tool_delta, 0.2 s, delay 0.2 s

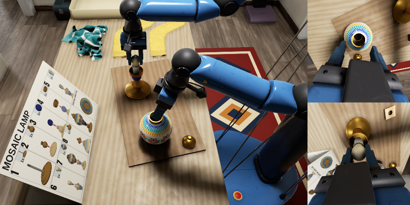R -76 656 749, 1 100 0, 100 -1 4, 34. L 20 635 494, -28 96 10, 34 0 94, 66. Base. Camera 848, 0 78 63, 100 0 0

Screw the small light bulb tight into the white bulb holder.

R501500501501500545497 L500500500 B500500500
